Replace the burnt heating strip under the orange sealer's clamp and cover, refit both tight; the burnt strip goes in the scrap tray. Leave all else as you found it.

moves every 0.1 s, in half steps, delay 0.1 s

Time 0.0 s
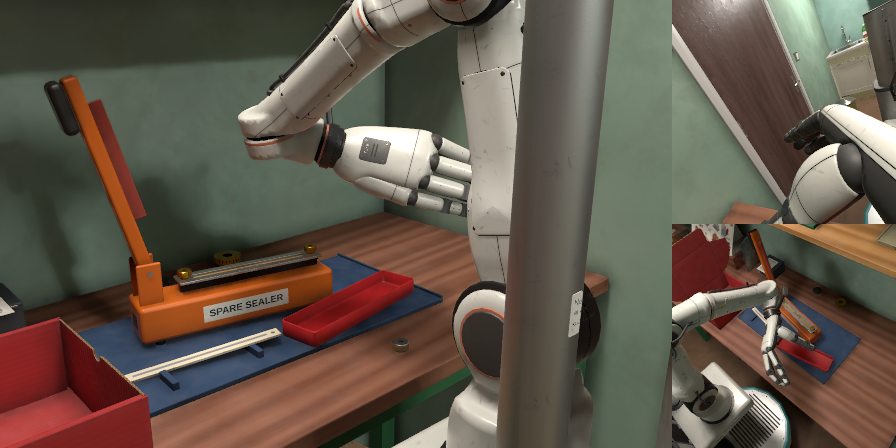C518 R545564504566546559570490430136t521485675i530648677m506649678r482650673l460647646e537494420

hold
Ri499500500m500497500
Ri497500500m500473498r500485502l500497502
Ri494500500m501438479r501441491l502469509
Ri493500499m502425446r502417458l509424494
Rm503447440r503432425l510415454
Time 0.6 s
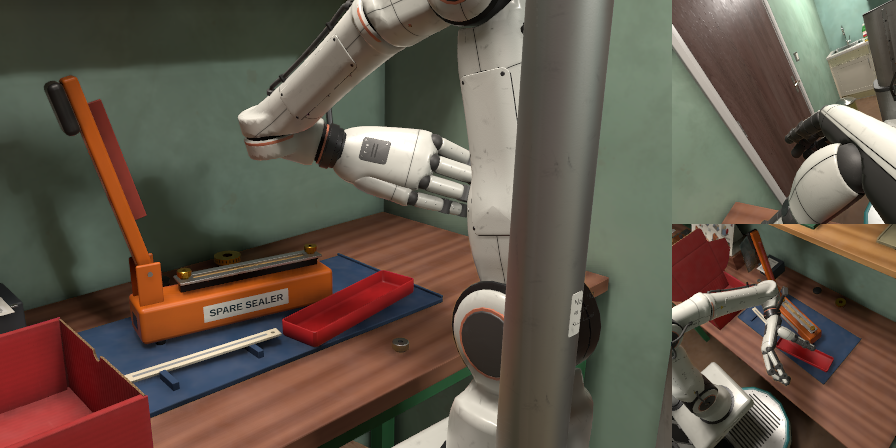C518 R545564504566546559570490430125t521485675i526648677m506614673r482624674l461637651e537494420

Rm502479459r502471436l506449436
R501500498m501496485l501487452
Rm500499491r501500493l500501483
Ri500501500r501500498l501502492
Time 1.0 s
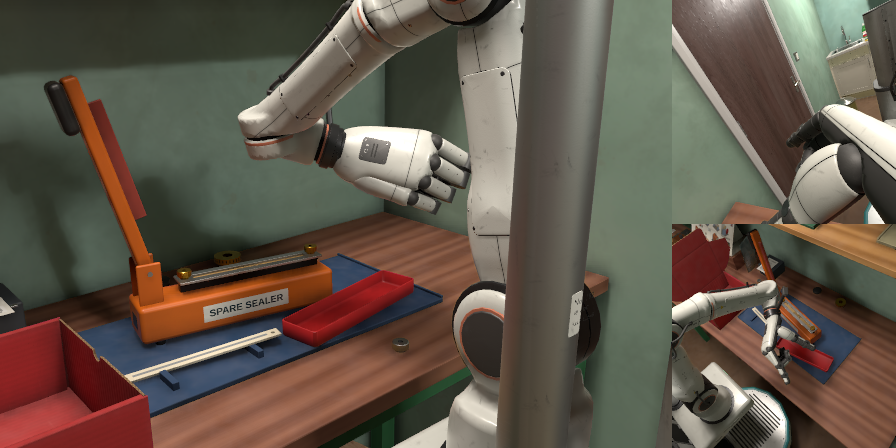C518 R545564504566546559570490430097t521484675i522643678m509562611r485557596l469554590e537494420

R500498507496494499500t500506501i500496500
R498498518491486499500t500511501i500490500
R495498526487478498500t500514501i500488500
R492498531483474496500t500513500i500489500
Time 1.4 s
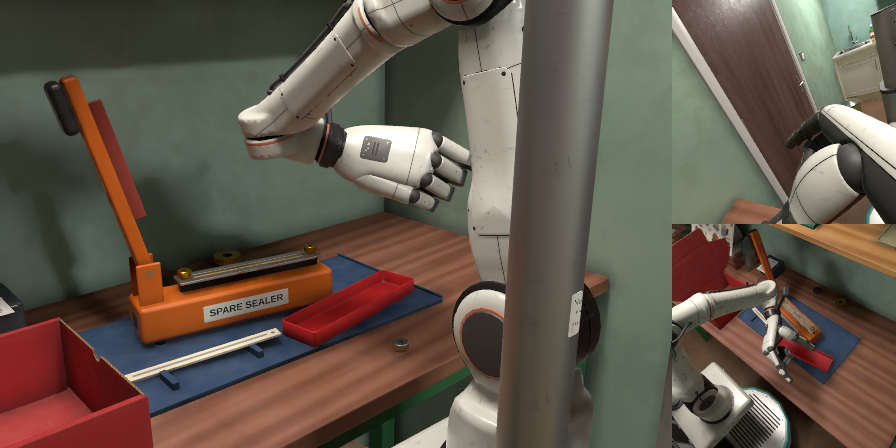C518 R544564507562549561575486435083t522493676i522635678m509561606r486557594l470556585e538494418

R491498532481470497500t500512500i500488500
R490500534481468497500t500512500i500488500
R486500532482468495500t500512500i500489500
R483502529482470495500t500511500i500488494
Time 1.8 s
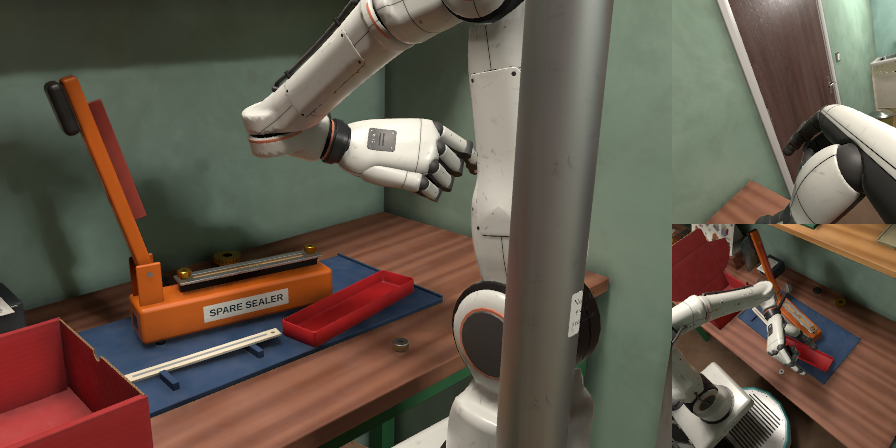C518 R541565515549557566587476457059t522509677i522619678m509561606r486557594l470556585e540493415

R481502528482470495500t500509498i500488487
R480502527483468493500t500509493i501488480
R476502525484468492500t500510485i502490485
R475504524484468492500t500507486i502490492
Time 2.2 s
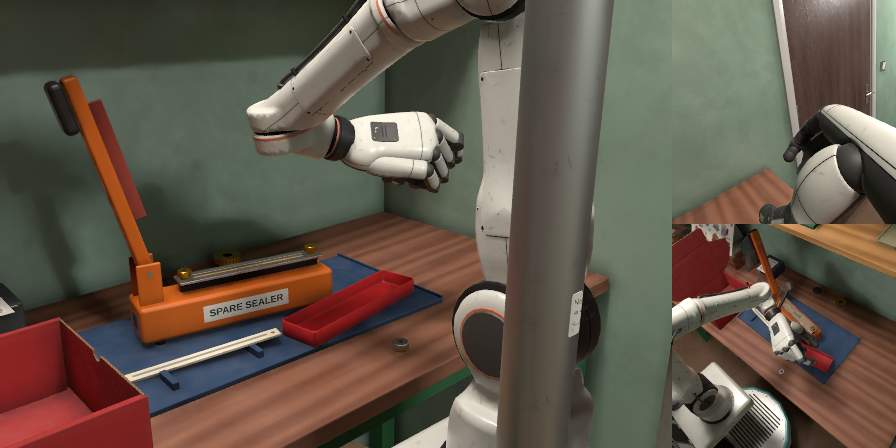C518 R536566521538563567592468478040t522521674i522604664m509561606r486557594l470556585e542493413

R474504521484468492500t500504491i501492499
R473504518484468492500t501507492
R470504516484468492500t502512494i500497500
R468506515484468492500
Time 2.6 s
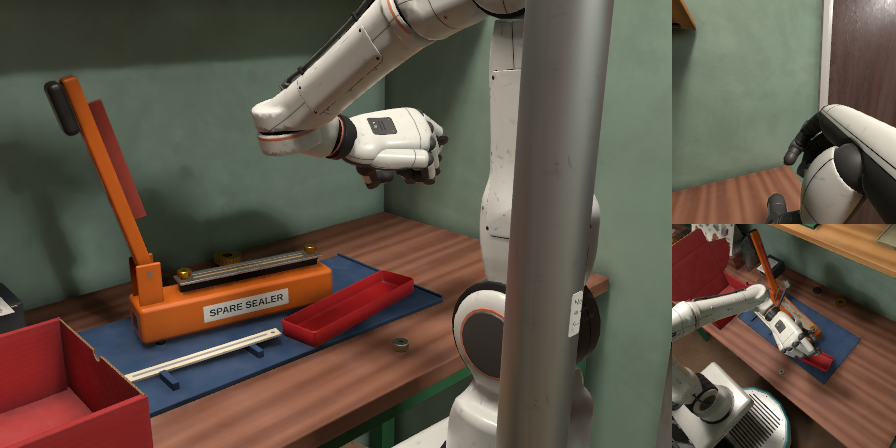C518 R529568526525570566591460508023t523533657i524593657m509561606r486557594l470556585e546492409

R467506514485468490500t500498501i501496498m500501499r499500499
R466506511486468488500t501505497i502489496m500500496r500500496l500500497
R466506508486466488500t501503499i500501500m500501500r500501500l500499500
R465506506486468488500t501508497i500497499m500500499r500501499l500500499
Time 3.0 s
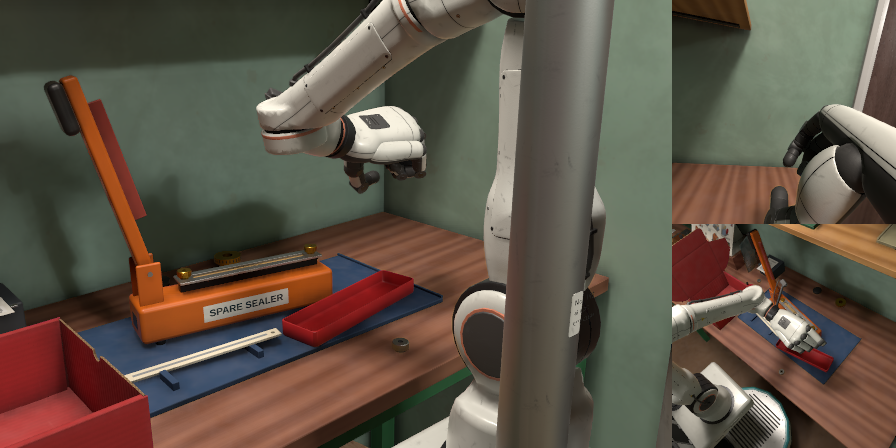C518 R522570529517576563584455531016t524538655i525588655m509562604r486557593l470556584e548492407

R465508503488468490500t500500501i499505502m500500502r500500502l500500502
R463506502489468488500i499503501
R465506498489468488500m500500502
R463508497489466488500
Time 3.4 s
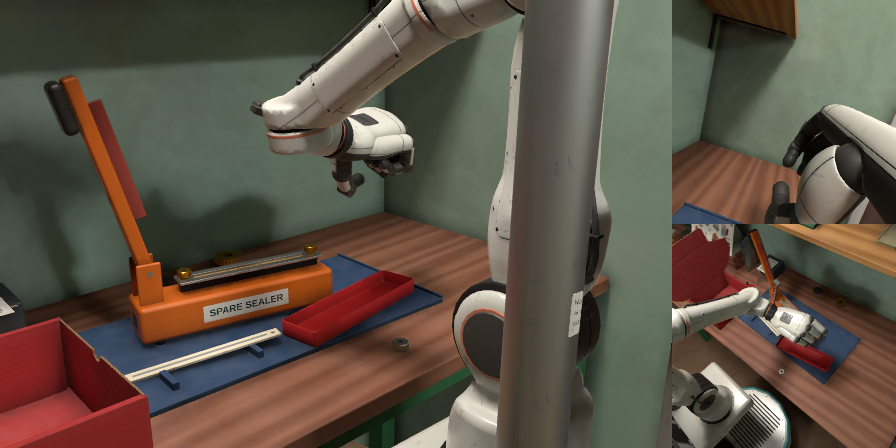C518 R513572530510581558569452554012t524542654i525590656m509561605r486557594l469556585e551492404

R463508495491466489500
R462508492492466487500
R462508489492466487500
R462506489492466487500
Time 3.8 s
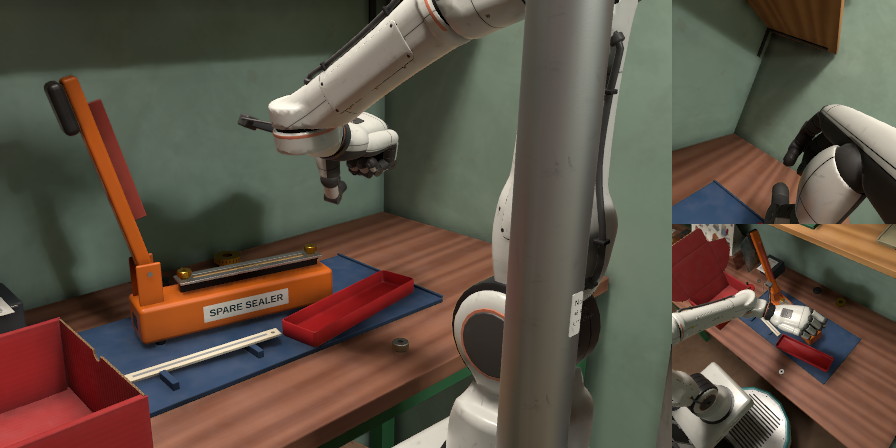C518 R505574529505584554547451573014t524541655i524592656m509562606r486557594l469556585e554492401

R464508486492468487500
R463508483494468487500
R463508483496468488500
R466506482496470488500
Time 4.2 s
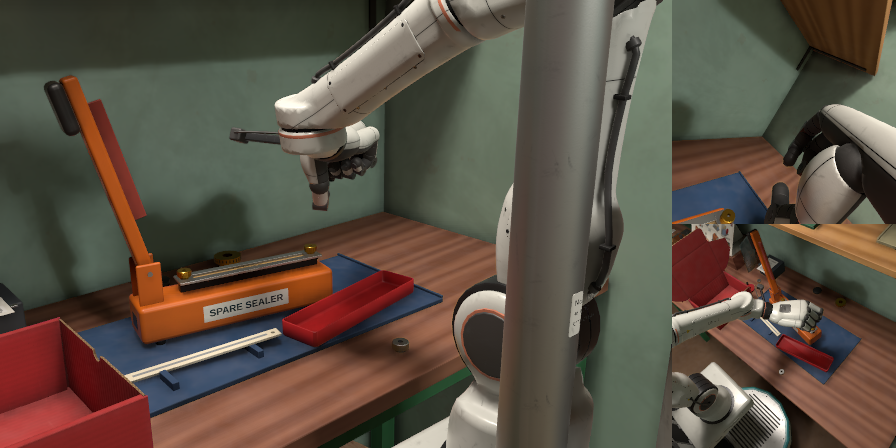C518 R496576525502587550522451585014t524541655i524592656m509562606r486557594l469556585e557493398

R472506484497472491500
R477506485496476492500
R485502490498486496500
hold
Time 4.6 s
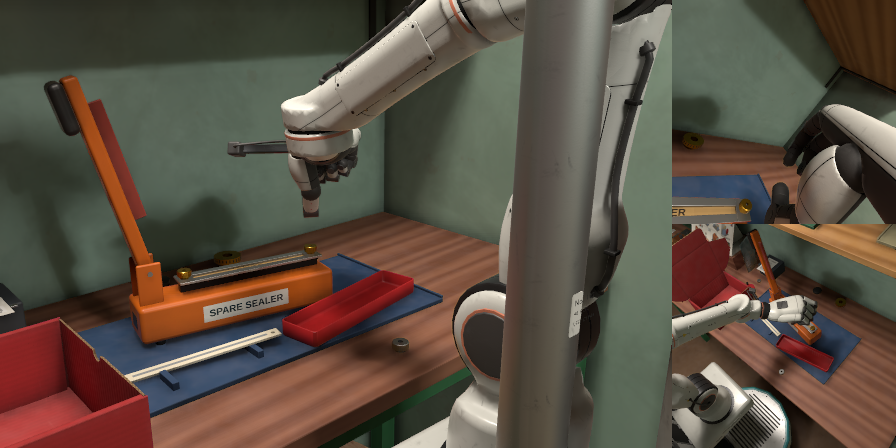C518 R488578522499588547498453588014t524541655i524592656m509562606r486557594l469556585e559494395

R500500500499498502500
hold
R503500499500500500500
hold
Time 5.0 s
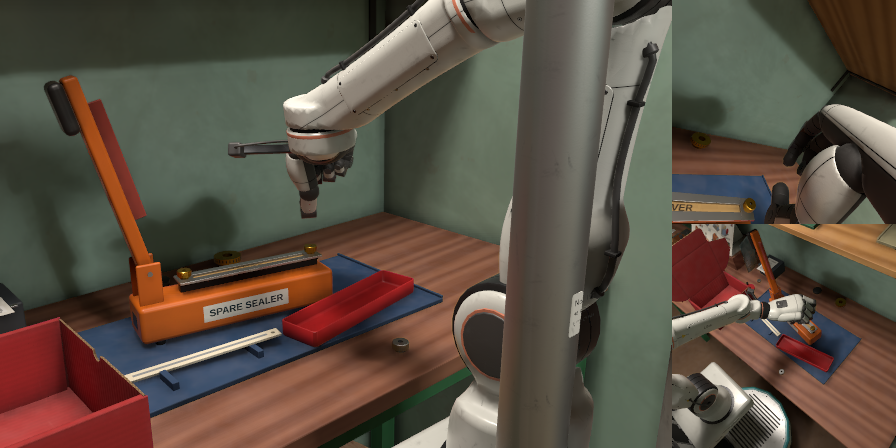C518 R488578521498588547497453588014t524541655i524592656m509562606r486557594l469556585e559494395

Rt500501500
R501504506496500499500i500499500
R502512511487500498500
R503518517478502500500
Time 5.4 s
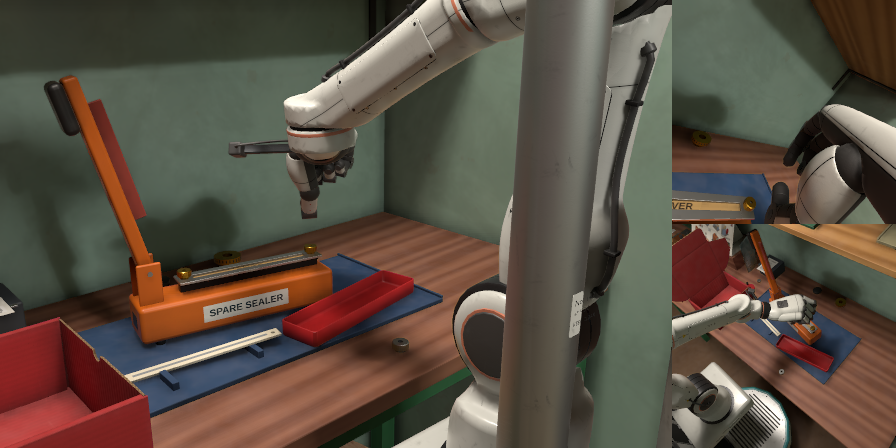C518 R488579522499590544497456590013t524542655i524592656m509562606r486557594l469556585e559493395

R505524522471502500500i500499500
R505526525469500499500
R502528526467500500500
R503526521467500500500
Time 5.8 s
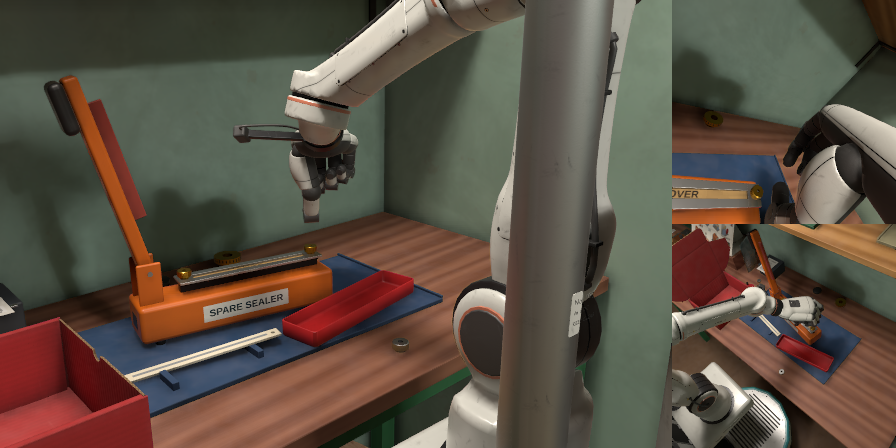C518 R489585526500597524498476597012t524542655i524591657m509562606r486557594l469556585e553492401

R502524518469500499500
R502532516478500500500
R502548516490500501500
R503550509497500501500
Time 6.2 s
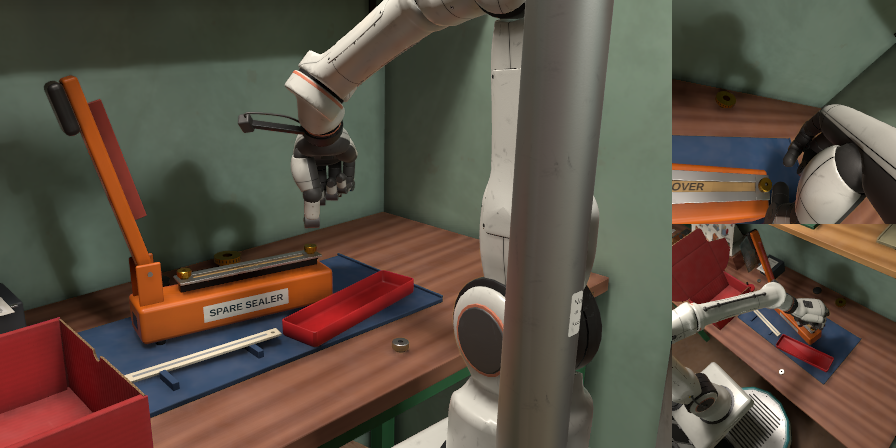C518 R489592529500600504498496600012t524542655i524591657m509561606r486557594l469556585e546492411

R503542502
R501528498
R501510498
hold
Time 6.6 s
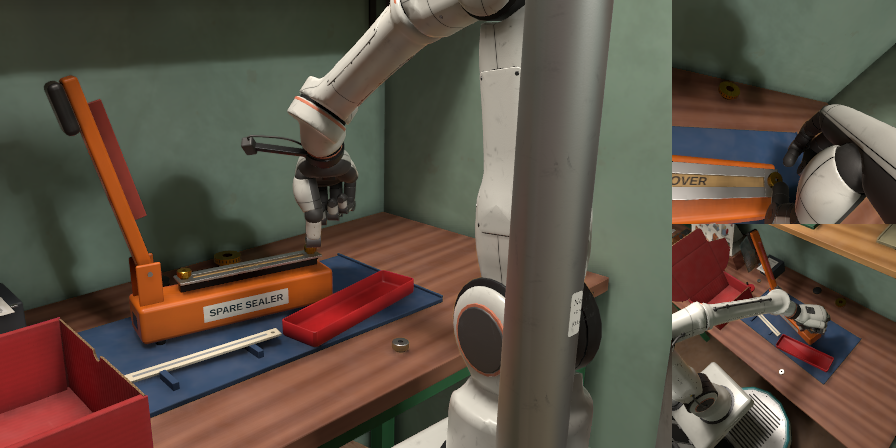C518 R489601530500600503498497600012t524542655i524591657m509561606r486557594l469556585e543493415

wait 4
R503498499
hold
hold
R501500498
R501506498
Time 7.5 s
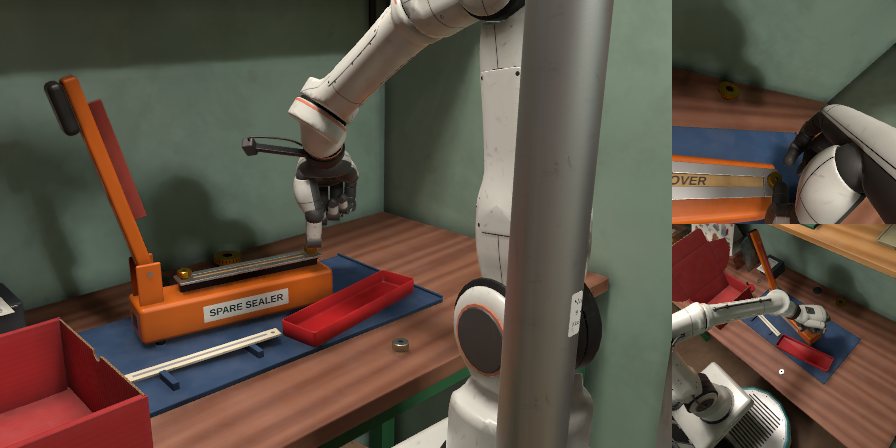C518 R489600530500600503498497600012t524542655i524591657m509561606r486557594l469556585e543493415

R499512497
R499516497
R499516497
R500510500
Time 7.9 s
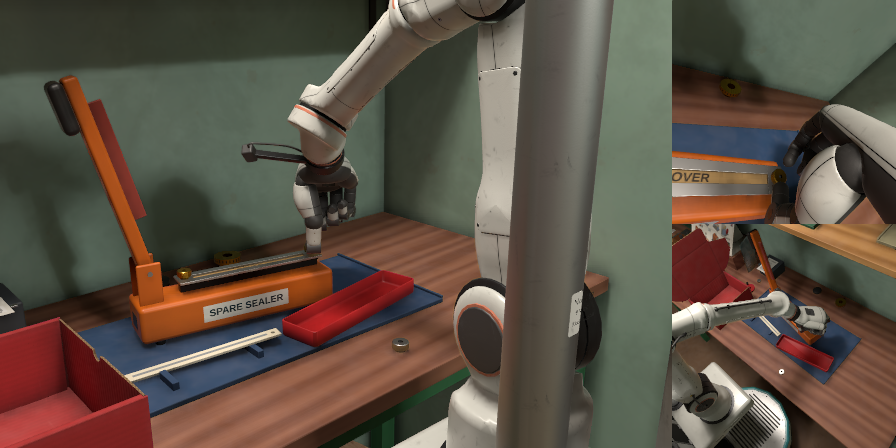C518 R489603529500600503498497600012t524542655i524591657m509561606r486557594l469556585e542493416

hold
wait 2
R501500498
R501504498
R501508498
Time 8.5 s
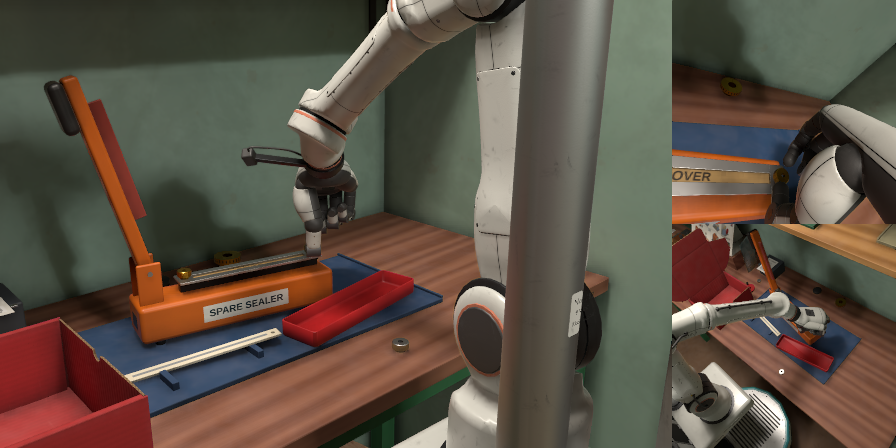C518 R489605530500600503498497600012t524542655i524591657m509561606r486557594l469556585e542493417

R502508501
R502508501
R501498498
hold
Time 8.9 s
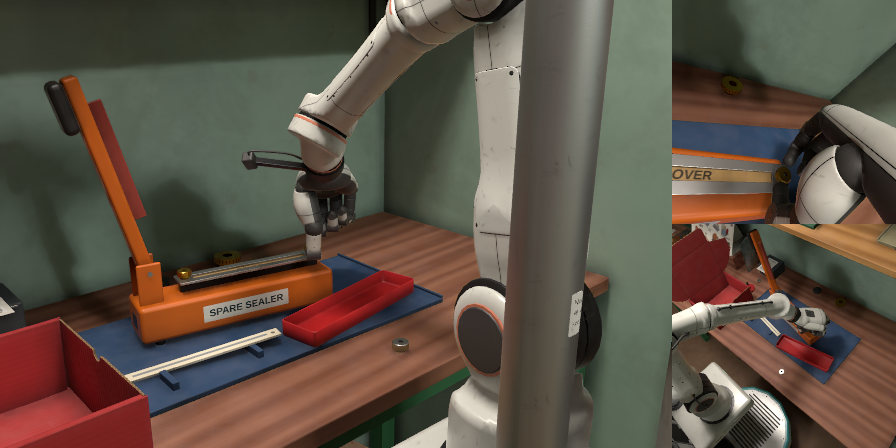C518 R489606530500600503498497600012t524542654i525591656m509561606r486557594l469556585e542493417

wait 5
R500498500
hold
hold
hold
Rt500505500i500495500
hold
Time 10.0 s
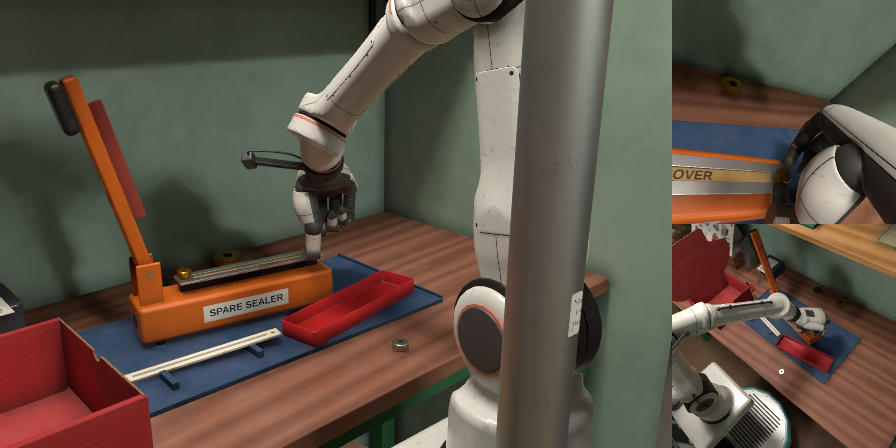C518 R489606530500600503498497600012t524543654i525591657m509561606r486557594l469556585e542493417

Rt500499500i501495500
R500500500i500495500
Ri500495500
Rt500501500i500499500
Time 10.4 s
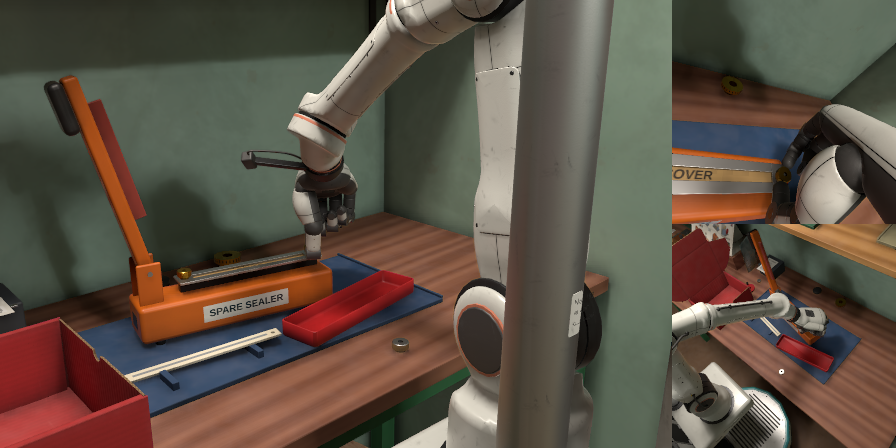C518 R489606530500600503498497600009t524543655i525586657m509561605r486557594l469556585e542493417

Rt501507498i501495497m500500498r500500498l501500498
Rt501514495i502489494m500499495r500500496l501501496
Rt502517493i503485492r500500496
Rt502515494m500500495r500500496l501501496
Rt503516494i503485493m500500495r500500496l501501497
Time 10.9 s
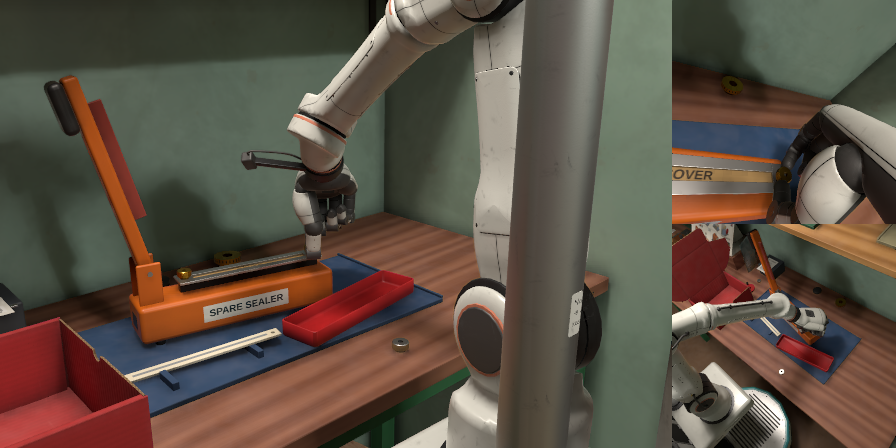C518 R489606530500600503498497600005t524546654i526583656m509561601r486557590l470556581e542493418

Rm500500496r500500496l501501497
R500498500500492500500m500500496r500501496l500501497
R500498500500476500500i502485492m500500496r499501496l500500497
R501498498500466500500m500500496r499501496l500501497
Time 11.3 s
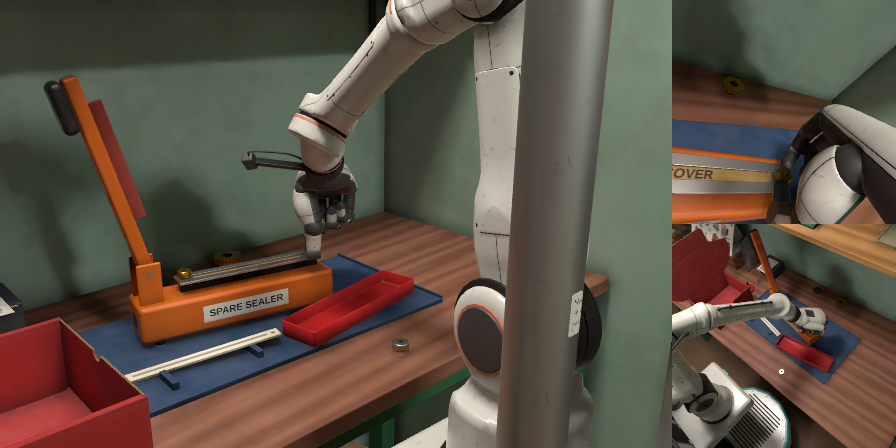C518 R489606530500600503495497600005t524546654i526583656m509561596r487557586l470558577e542493417

R501498498500468500500m500501496r499501496l500501497
R501500498500470500500
R501500498499472502500m500502498r500502498l500501498
R501498498499474502500
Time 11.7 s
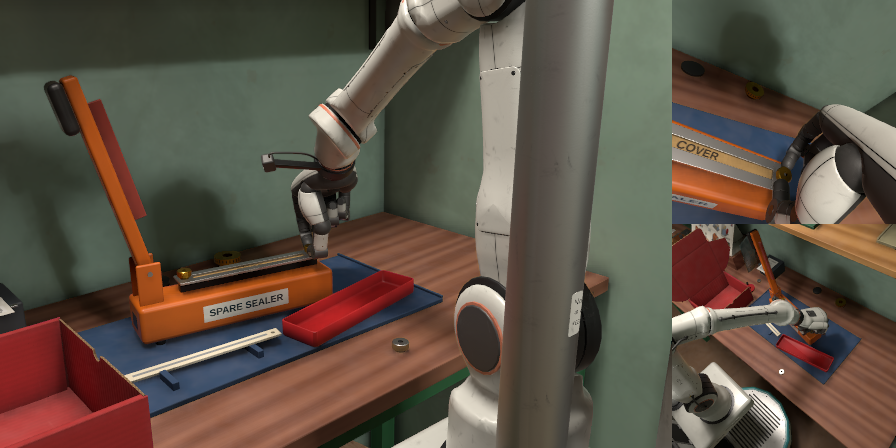C518 R489606530499600503468497595005t525546654i525583656m509562590r486558581l469559573e543493417

R501500498500474500500
R501500498500474500500m500501499r499502499
R501500498499474502500
R501500498499472502500
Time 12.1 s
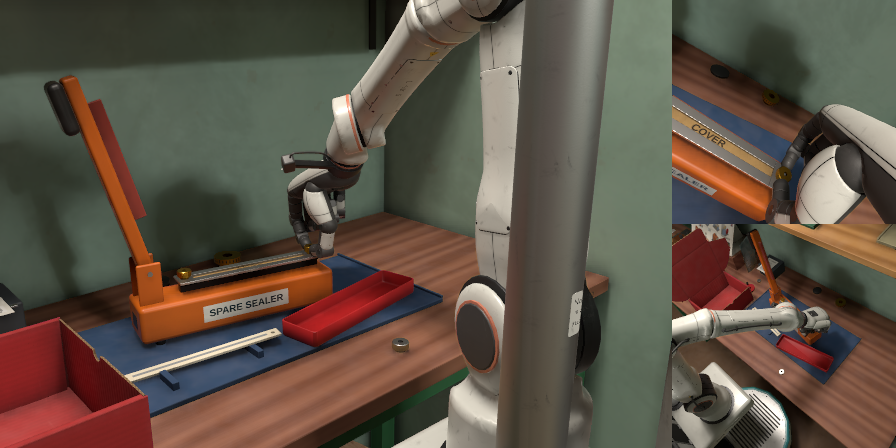C518 R488606530499600503451497587006t525546654i525583656m509564589r486560579l469560572e543493419

R501500498499468502500
R501500498499464502500
R501500498499462502500
R501500498501466503500
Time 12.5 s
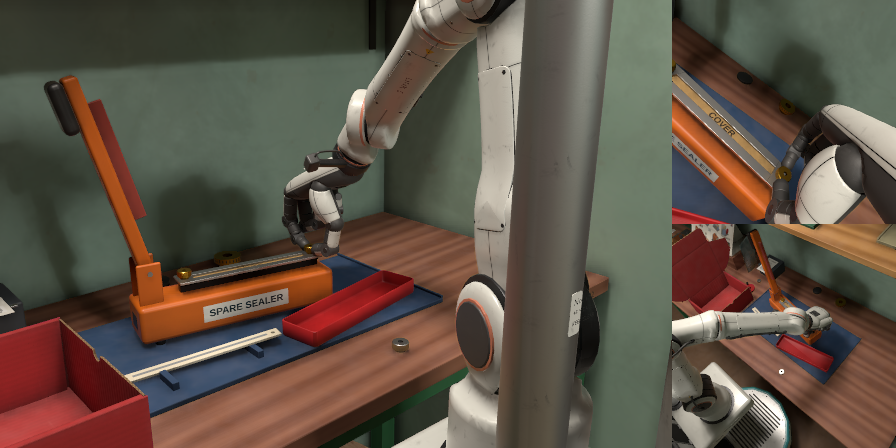C518 R488606530498600502433497574006t526546654i525583656m509564589r485561579l469560572e543494422

R501498498501480503500
hold
hold
hold
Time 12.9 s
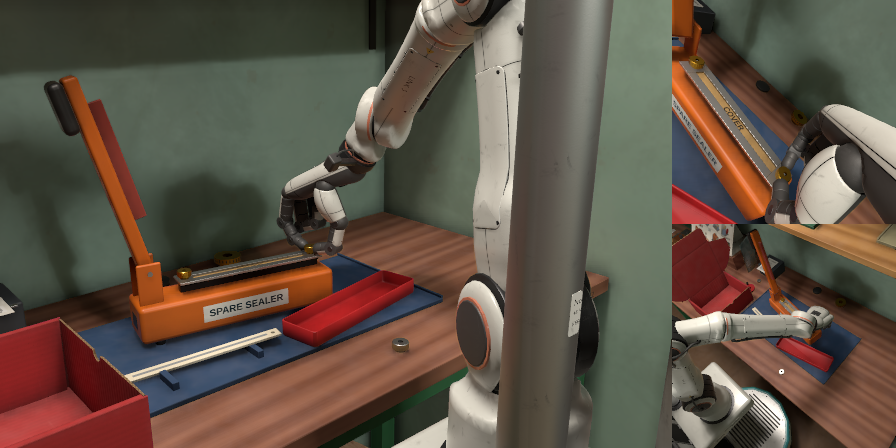C518 R488606530497600503422496562006t526546654i525583656m509564589r485561579l469560572e543494425

Rt500515494i503485493
Rt500507497i501493497
Rt500499500i500499500
Ri500501500
Rt500499500
Rt500498499i500502499
Rt500497499i500503499
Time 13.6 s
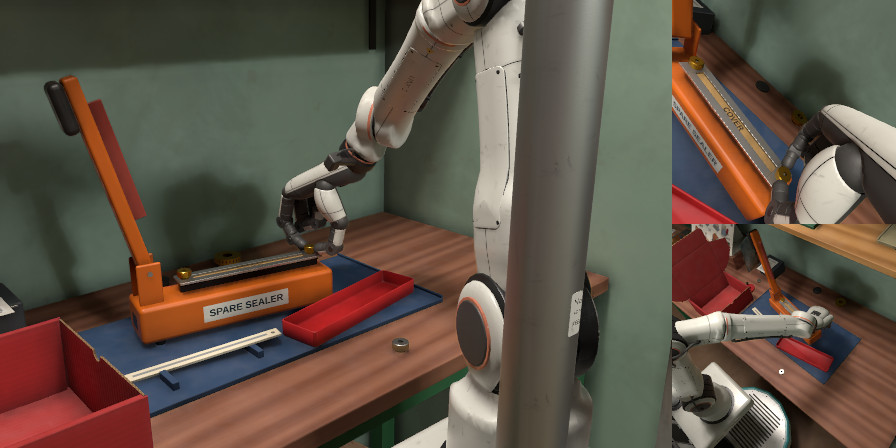C518 R488605530497600502422496562009t526544655i525585657m509564589r485561579l469560572e543494425

Rt500497500
Rt500499501
Rt499501500i499502500m500498507r500498506l501497504
Rt499501500m500497510r501498505l500498504
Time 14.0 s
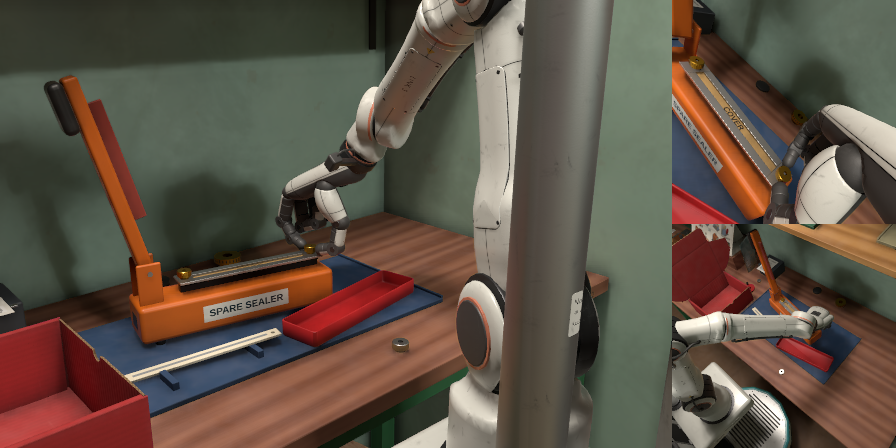C518 R488605530497600502422496562013t526541654i525588656m509564589r485561580l469560572e543494425

Rt499501500m500499510
Rm500500507r501499503l501497504
R501498498500508500500m500500503r500499503l502497505
R502500497498522499500m500500503
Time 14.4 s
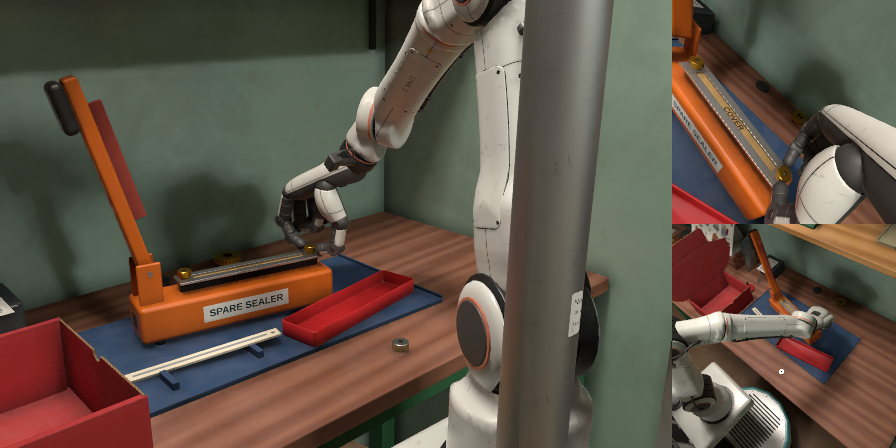C518 R488605530497600502422496562012t525542654i525590656m509562600r486559585l469557577e543494425

R502500497500530500500m500500503r499500503l501500503
R501498498501532498500
R501500498501532498500r500500503l500500502
R501500498501530498500i500501501r500500503l500501502
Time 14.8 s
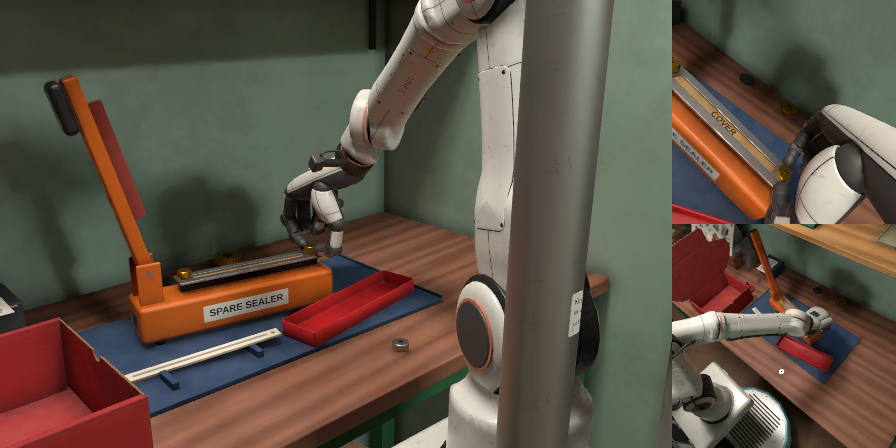C518 R488606530498600502438497579011t524543654i525590656m509561604r486558589l470555582e544493420

R499498497501528498500
R501498498501528498500r500499502
R501500498500526500500
R501500498500526500500
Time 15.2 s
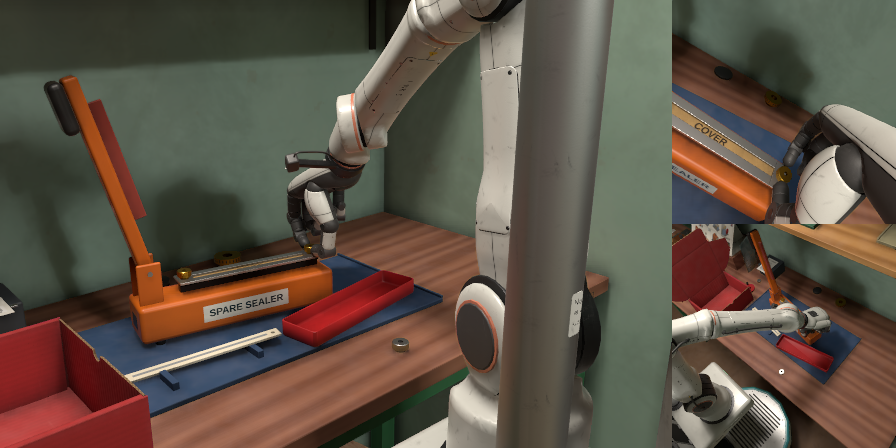C518 R489606530498600503457497590012t524543654i525591657m509561604r486557593l470555584e544493417

R501500498501526498500
R501500498501528498500
R501500498500530500500
R500500500500532500500i499500500
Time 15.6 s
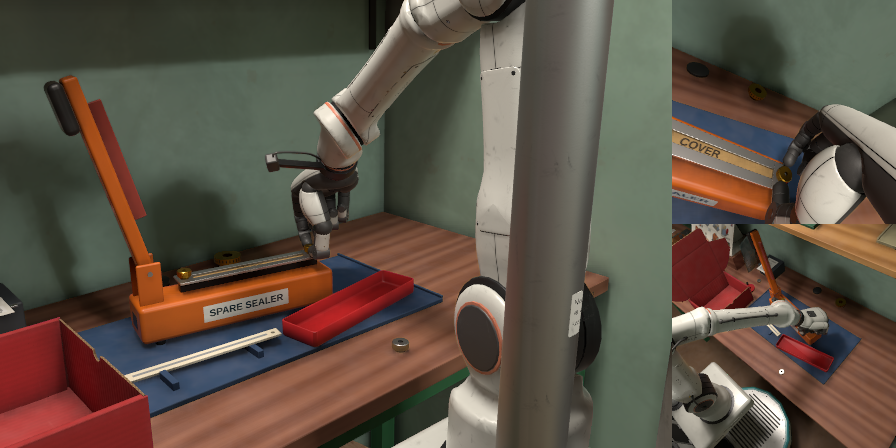C518 R489606529499600503474497596012t524543654i525591657m509561604r486557593l470556584e543493417

R502500501501532498500
R502498501501526498500
R500498500501514498500
hold
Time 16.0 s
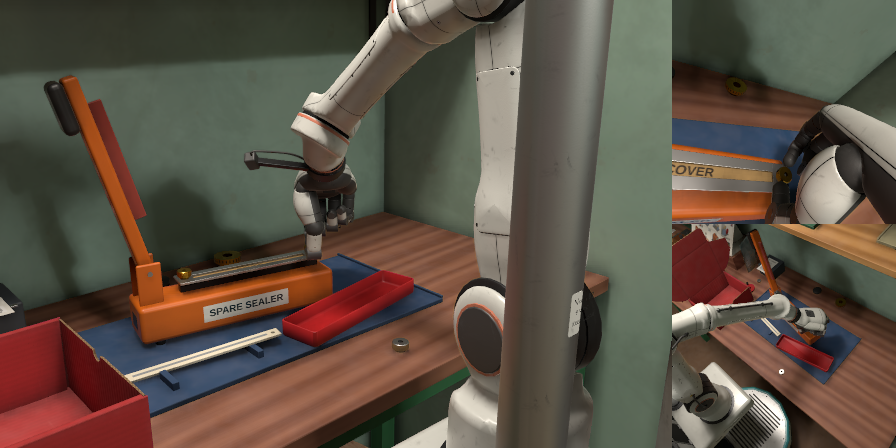C518 R489606530499600504496496600012t524543654i524591657m509561604r486557593l470556584e542493417

hold
hold
Rt500505500i501495500m500501501r500500501l500500501
hold
Rt500499500i501495500
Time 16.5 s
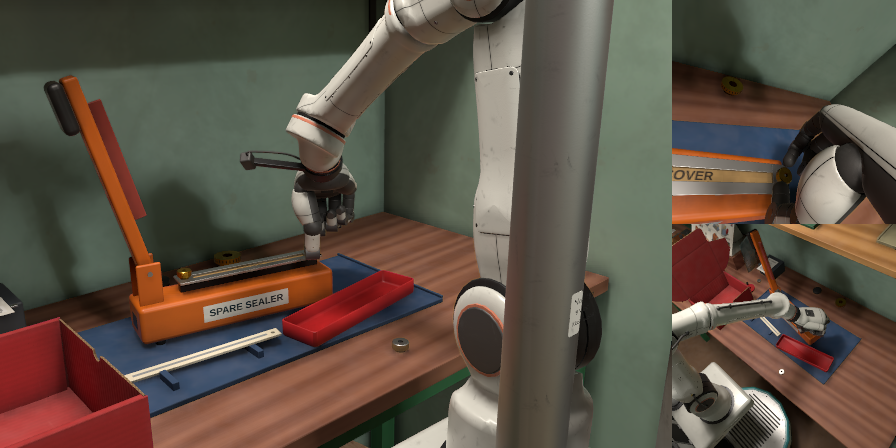C518 R489606530500600504498496600011t524543655i525590657m509561604r486557593l470556584e541493418

R503500499i500495500
Ri500495500
Rt500503499i500497499l501500499
Rt501512496i502491495m500500497r500501497l501500497
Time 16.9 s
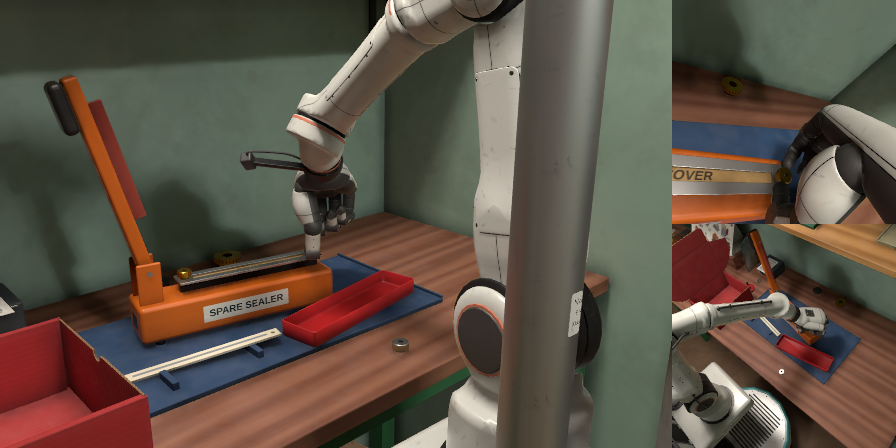C518 R489605530500600504498496600009t524543655i525584657m509562605r486557594l470555585e542493417

Rt502519492i503484490m500499495r500500496l501501496
Rt502520491i503482489m500500495r500500496l501501496
Rt502520492i504481490m500500495r500500496l501501496
R500496500499492502500m500500496r500500496l501501497
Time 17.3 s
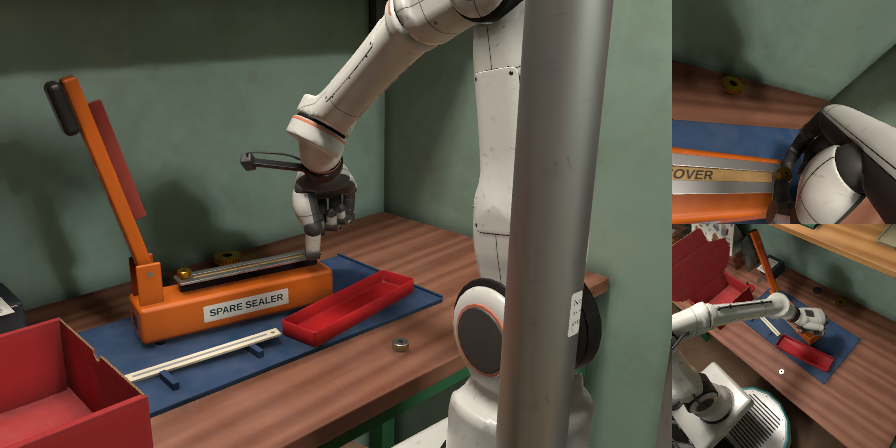C518 R489606530500600504498496600005t524546654i526583655m509562599r486557589l470557580e541493418

R500498500499478502500m500500496r500501496l500501497
R500498500500468500500m500500496r500501496l500500497
R501498498500466500500t505519491m500500496r499501496l500501497
R501498498500468500500m500500496r499501496l500501497
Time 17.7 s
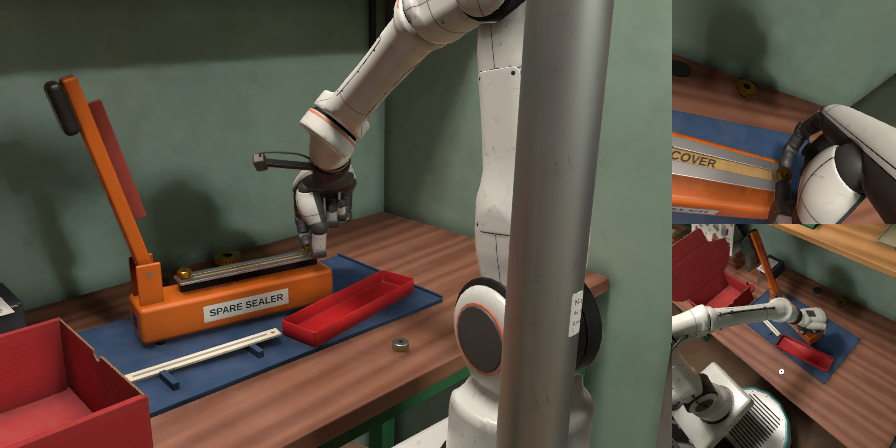C518 R489606530500600503477497597004t522547654i530583656m509562593r486558584l470558576e543493417

R503498499500472500500
R503498499499474502500t506519492m500501497r500502498l500501498
R501498498499474502500
R501500498499474502500
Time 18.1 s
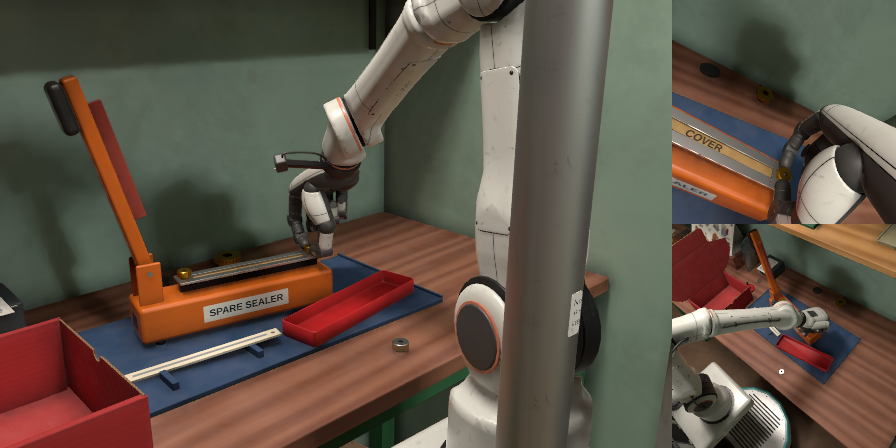C518 R489606530499600503460497591005t524547654i530583656m509563590r486559581l469559573e543493417

R501500498500474500500t505520491m500501499r499502498l500500499
R501500498500472500500
R501500498499468502500
R501500498499466502500
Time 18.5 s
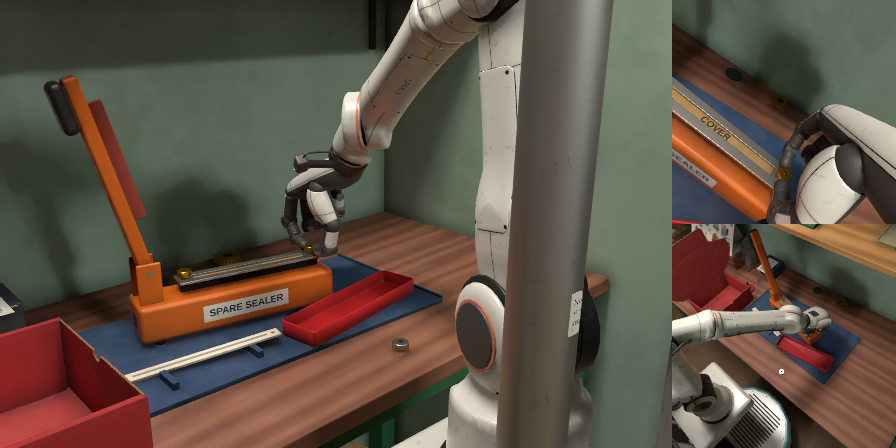C518 R488606530499600503441497581005t524547654i530583656m509564589r485561579l468559572e543493419

R501500498499464502500
R501500498499464502500
R501500498499476502500
hold
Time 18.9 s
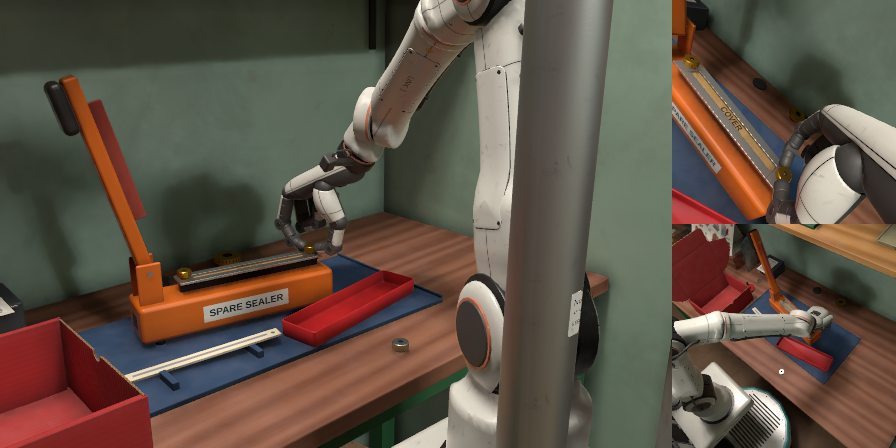C518 R488606530498600502423497563005t525547654i530583656m509564589r485561579l468559572e543494424

hold
hold
Rt502510496i499489495
R502498497t500499500i500499500
Ri500501500
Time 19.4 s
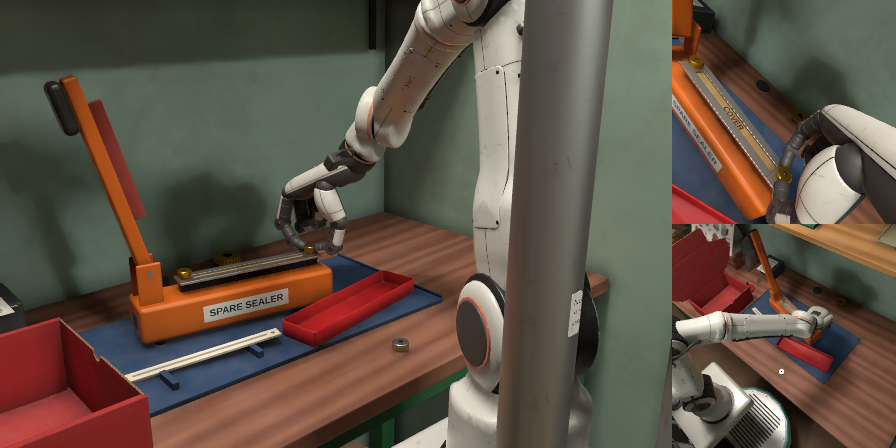C518 R488606530497600502422497562006t525546654i528583657m509564589r485561579l468559572e543494425

Rt500499500
Rt500498499i500501499
Rt500497500i500502500
Rt501496500i501503500
Rt500499500
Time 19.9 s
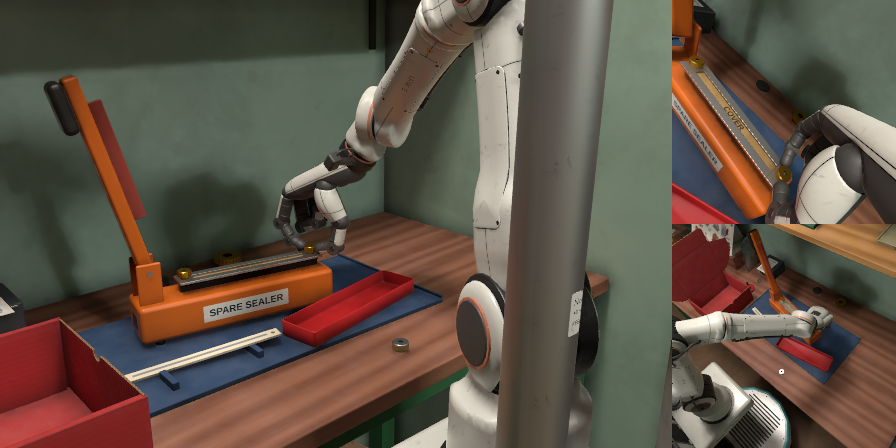C518 R488606530497600502422497562011t524543654i529587657m509564589r485561579l468559572e543494425

Ri501502499
Rt500501500i500500499
Ri498502500m500499505r500499502l500499502
Ri497502501m500497510r501497509l501497508
R501498498500508500500i496501501m500498512r501498506l500498505
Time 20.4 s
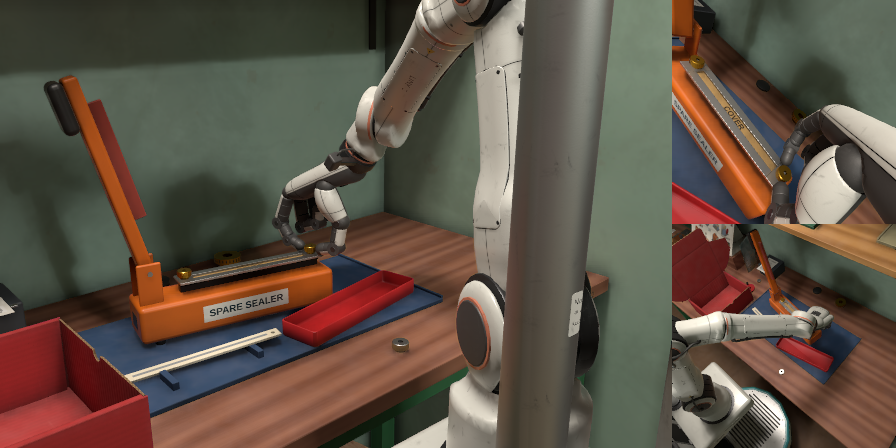C518 R488606530497600502422497562013t525542654i529589656m509563590r485561580l468559572e543494425

R501500498500522500500i497500500m499500509r500496506l502497505
R501500498500530500500m499501505r500498505l502498504
R501500498500532500500i499501500
R499500497501530498500m500500501
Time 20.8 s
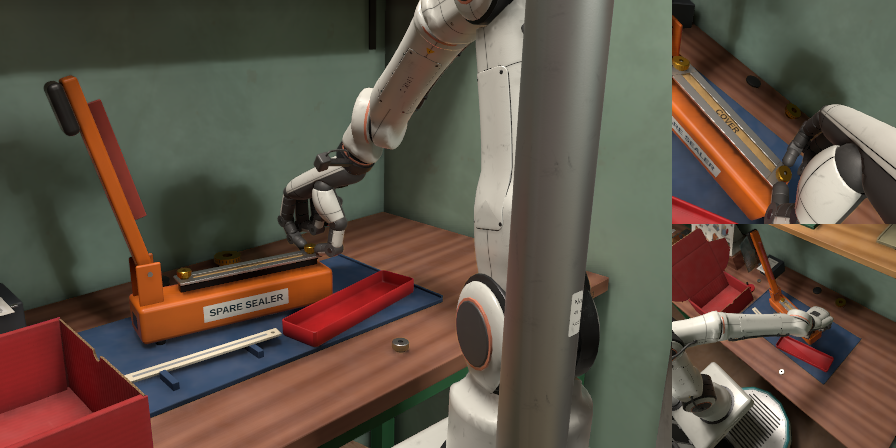C518 R488606530497600502431497573012t525542654i525590656m509562603r486556589l470555580e543494422

R501498498501530498500i499501501r500501502l500501501
R501498498501530498500l500501501
R501500498501528498500l500501501
R499500497501526498500
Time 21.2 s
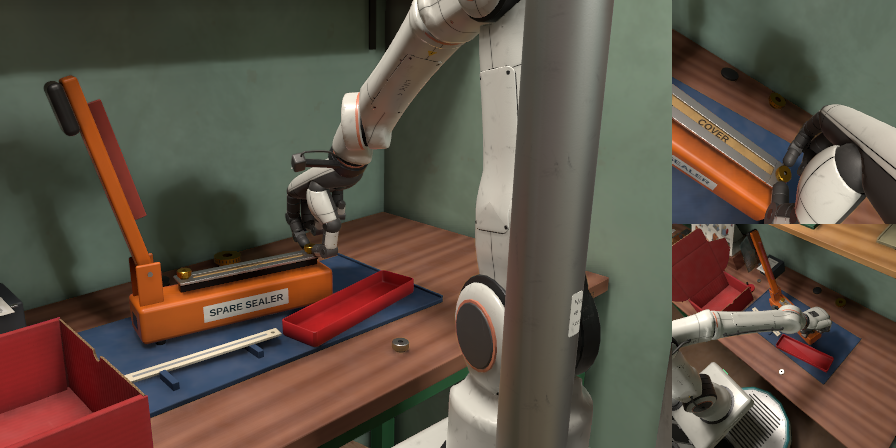C518 R489606530498600502450497586012t525542654i525590656m509562603r486557592l470555583e544493418

R501500498500526500500
R501500498500526500500
R501500498500528500500
R503500499501530498500
